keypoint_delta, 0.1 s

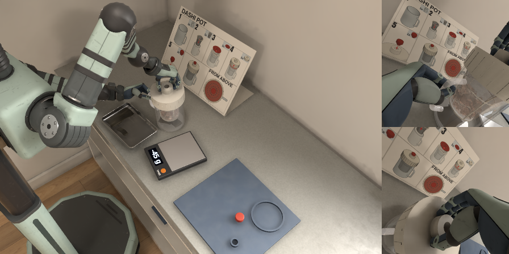R -81 924 937, 1 100 1, 93 -1 37, 35, tips 2 2 103, 18 45 104, 2 53 104, -11 54 102. L -152 1025 964, 83 16 -53, -54 1 -84, 0, tips 13 -38 103, 18 -41 105, 5 -38 101, -10 -45 101. Base. Camera 1130, 0 78 62, 100 0 0

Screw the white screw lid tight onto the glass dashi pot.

R500506497488499495510500502t508503501i500519501m500513502r500510500 L498502502500500500499500500t509465476i496532477m499506496r500506497 B500500500
